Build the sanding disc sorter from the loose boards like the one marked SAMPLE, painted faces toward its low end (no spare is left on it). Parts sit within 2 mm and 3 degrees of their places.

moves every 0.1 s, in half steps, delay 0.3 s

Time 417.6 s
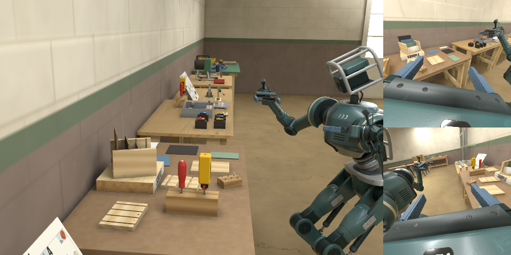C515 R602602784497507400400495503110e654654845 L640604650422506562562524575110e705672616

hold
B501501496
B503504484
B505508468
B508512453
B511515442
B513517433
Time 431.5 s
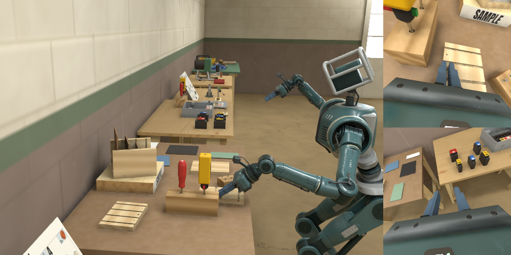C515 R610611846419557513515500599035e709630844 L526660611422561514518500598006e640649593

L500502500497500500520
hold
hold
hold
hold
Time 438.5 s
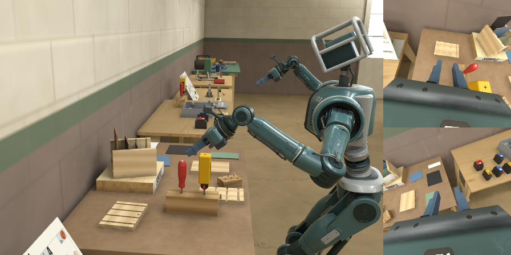C515 R586579790420557518522500597035e685599781 L495602559423562519525501597026e599606530

B510538494
B510537494
B509535494
B509534495
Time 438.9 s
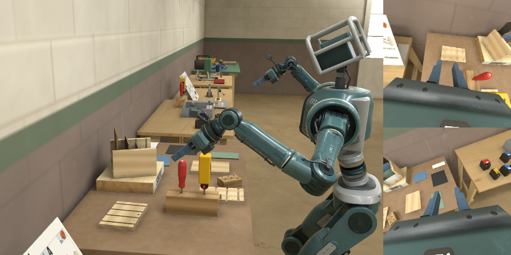C515 R579579776420557520524500597035e678599766 L484602547424562520526501596026e588606517

B508533495
B508531495
B507529495
B507527496
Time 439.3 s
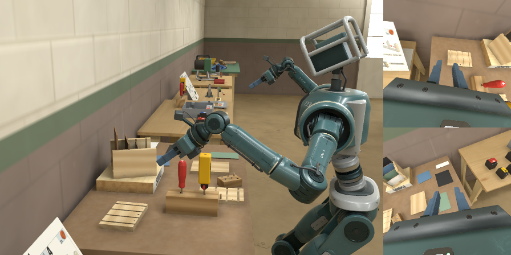C515 R573579764421557521526500597035e672599752 L474602537424562521528501596026e577606504

B506524497
B506522497
B505520497
B505518497
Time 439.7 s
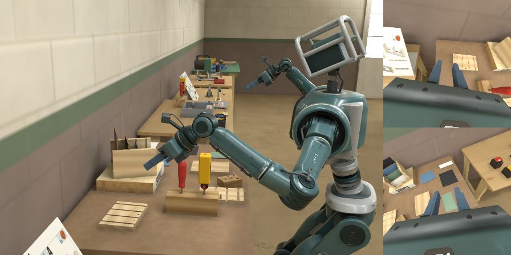C515 R568579754421557522527500596035e666599740 L466602528425562522529501596026e568606494

B504515498
B503512498
B502509498
B502507499
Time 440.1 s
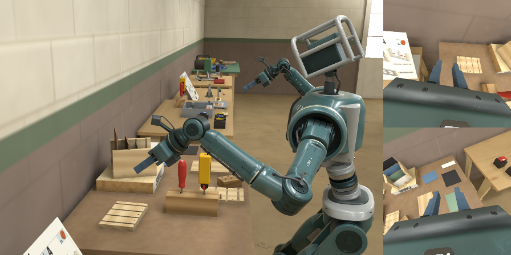C515 R564579747421557523528500596035e662599733 L460602522425562523530501595026e562606487

hold
B500502500
hold
hold
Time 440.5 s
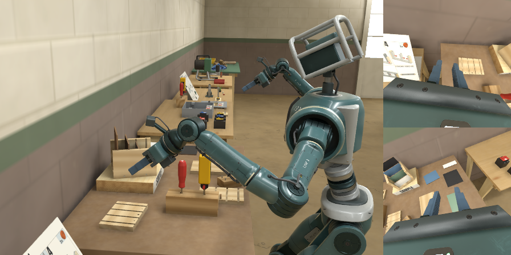C515 R562579744421557523528500596035e661599729 L457602519425562523531501595026e559606484

hold
hold
hold
R511504491500492503500 L509500514499504499492
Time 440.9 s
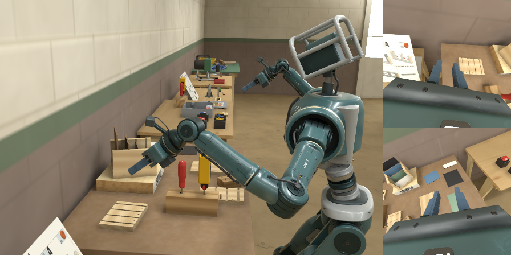C515 R562579744421557523528500596035e660599728 L457602519425562523531501595026e559606484

R525510480500480503500 L520500531497508497500
R551522463500462506500 L537500559493512493500
R573530449501448504500 L550500583490518490500
R586536442500440500500 L558500597490522490500
R586536442501440496500 L563500602490524490500
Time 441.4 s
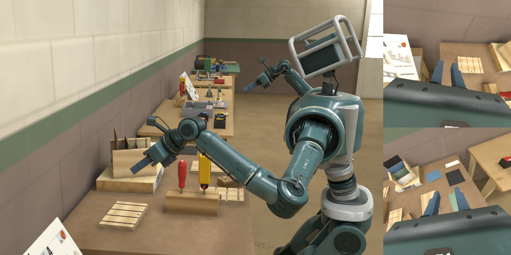C515 R565580742419556518522500598035e661603727 L459602522426563525533502594018e559606483

R569528453500452494500 L565502604491526489500e477474506
R544520470500468494500 L565502604491526489500e463500520
R520510486499484496500 L563502604493526490500e448524538
R507504496500494497500 L565502607493528490500
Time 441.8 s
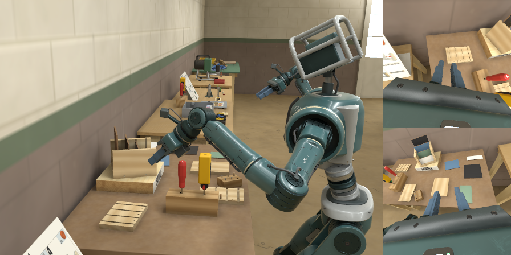C515 R581587730418555485482499598035e662620720 L471602541435569530547506588018e558600482

L564502606496528490500
L565502607497528492500
R500500500 L565504607497526492500
L564506606496526493500
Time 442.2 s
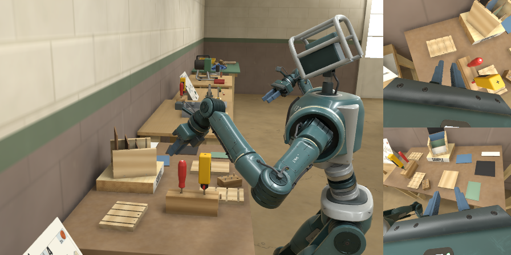C515 R587590726422557473468500595035e662622718 L486602563446576537563508577018e548602489

L564512606499528493500
L564520603500528494500
L564528600501526496500
L563532602501526496500
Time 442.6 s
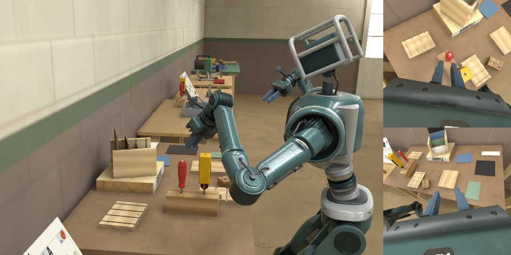C515 R587590726423558474468500595035e662622718 L500603585458580543578507563018e535607504

L563538602504526496500
L563544599504526496500
L561548595504526499500
L557550593504526499500
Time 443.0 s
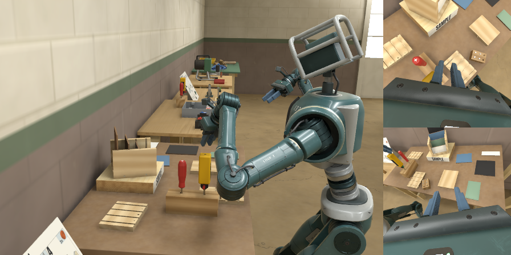C515 R587590726423558474468500595035e662622718 L514609607470581550589504546018e527612520

L557556593506526500500
L555562589506524500500
L554568585507522499500
L551572582507522499500
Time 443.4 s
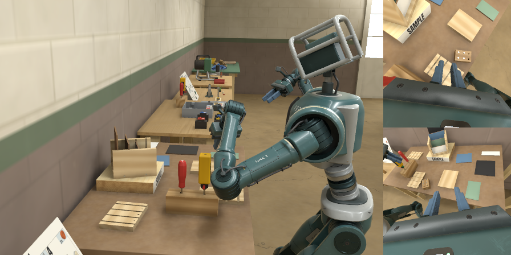C515 R587590726423558474468500595035e662622718 L527618627482580557596501528018e525619536

L547574578507520501500
L540572571507518501500
L528570556503512500500
L513562541503506500500e526532520
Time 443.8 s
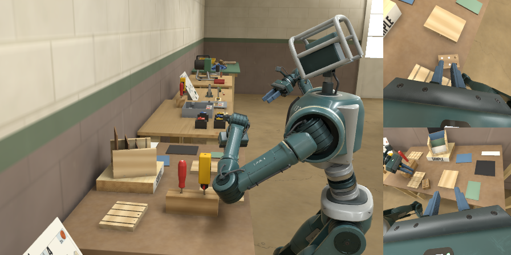C515 R587590726423558474468500595035e662622718 L538630643492578562599500514018e529627547

L503546525
L500532514
L499516507500500500500
hold
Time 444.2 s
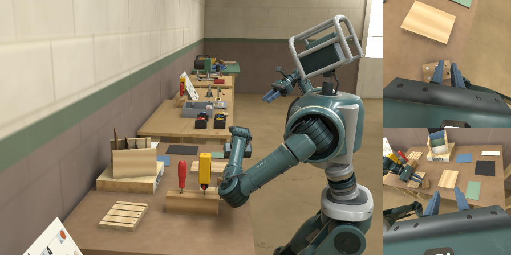C515 R587590726423558474468500595035e662622718 L546646658498576565600500502018e535634554

hold
hold
L499506504
L500516508
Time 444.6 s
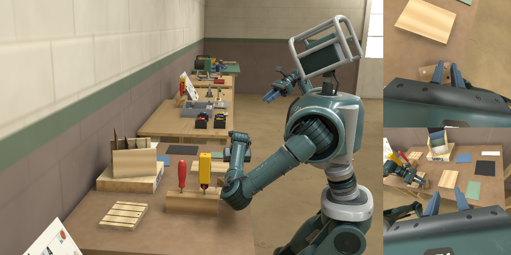C515 R587590726423558474468500595035e662622718 L546651660499576566600500502018e536636554

L501526510
L501530507
L501526504
L501518501
L500510500
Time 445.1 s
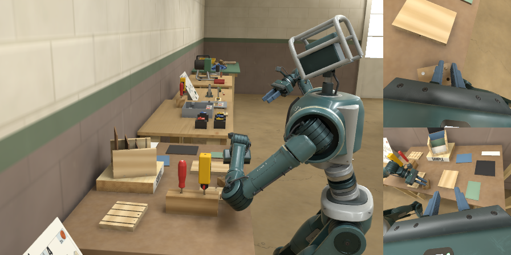C515 R587590726423558474468500595035e662622718 L546654662499576566600500502018e537637555

hold
hold
hold
L500500500500500500482
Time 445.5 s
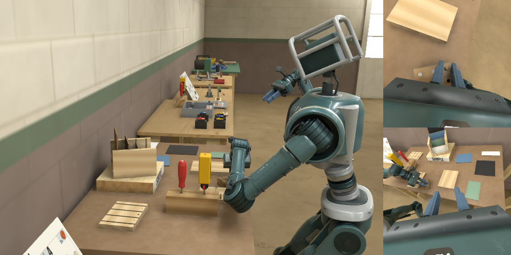C515 R587590726423558474468500595035e662622718 L546658662499576566600500502018e539639555

hold
hold
hold
hold
hold
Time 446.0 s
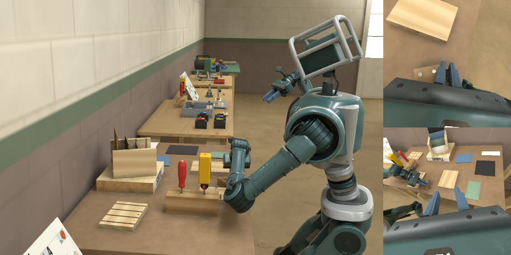C515 R587590726423558474468500595035e662622718 L546658662499576566600500502007e539639554

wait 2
L500494500
L500486500
L500470500
L497454497
L487438487
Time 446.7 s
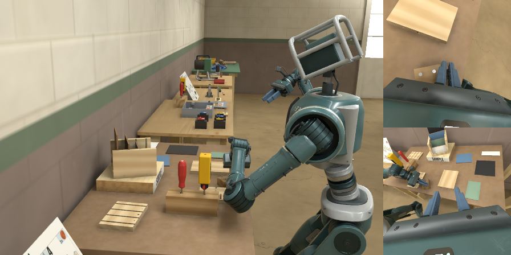C515 R587590726423558474468500595035e662622718 L546657662499576566600500502006e538639554

L473430473
L455426455500498500500
L442426442
L436428437500498500500
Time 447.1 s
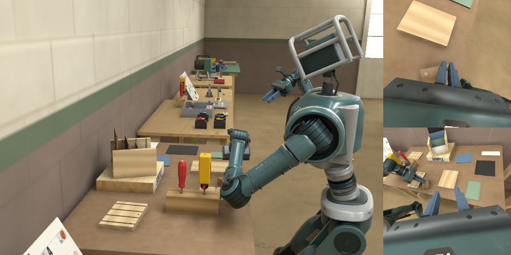C515 R587590726423558474468500595035e662622718 L544647660499576566600500502006e535635556

L436428437500498500500
L435428435499496499500
L433428434
L435434432500498500500
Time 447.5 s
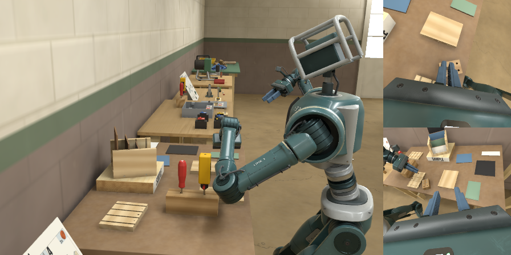C515 R587590726423558474468500595035e662622718 L534633650498575566600500503006e529627547

L432440430500498500500
L428458425500496500500
L423474421
L419484417500496500500e514490446
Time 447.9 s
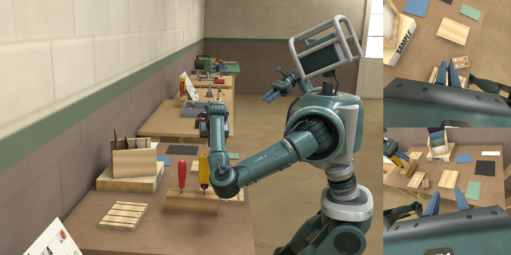C515 R587590726423558474468500595035e662622718 L518616634497576565600500505006e525618537

L419490417
L418494415500496500500
L418496415500496500500
L418502415500496500500
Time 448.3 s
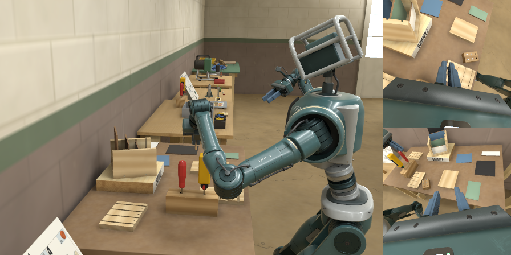C515 R587590726423557474468500595035e662622718 L501611618495576565600500508006e526613525

L419508417500496500500
L423522418
L425534420499496501500
L432552427
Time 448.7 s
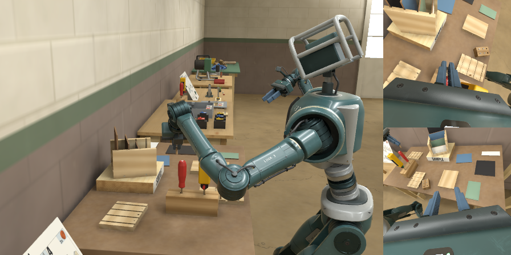C515 R587590726423558474468500595035e662622718 L483611600494576565599499510006e528610517

L439566437
L447582445500498500500
L452594449500496500500
L456594453499496501500
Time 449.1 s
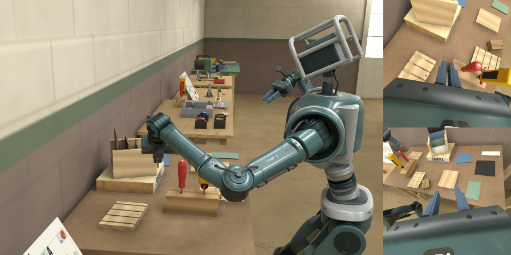C515 R587590726423558474468500595035e662622718 L468619584493576565599500512006e530609513

L459586456
L469564466
L482540479
L493518490
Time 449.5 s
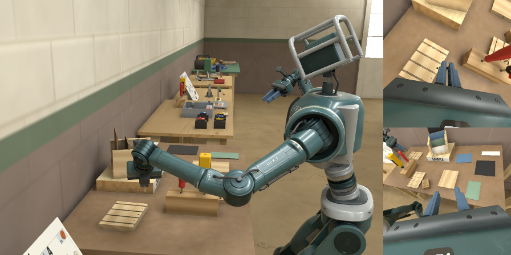C515 R587590726423558474468500595035e662622718 L457638574491576565599500514006e531613513

L497506497
hold
hold
L499506507
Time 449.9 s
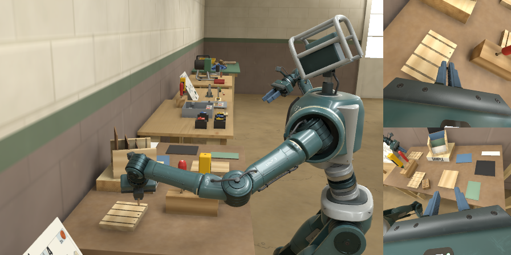C515 R587590726423558474468500595035e662622718 L453646570491576565599500514006e531614515

L497518514
L494532525
L493542533
L493542527
L496534518
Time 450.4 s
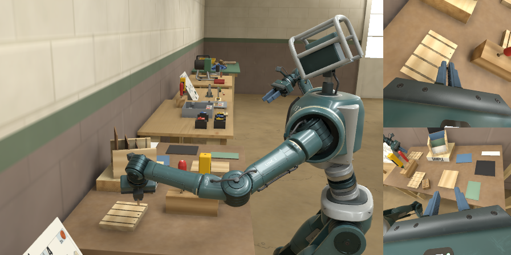C515 R587590726423558474468500595035e662622718 L453647571491576565599500514006e530615516

L499522507
L500514503
L499508499
hold
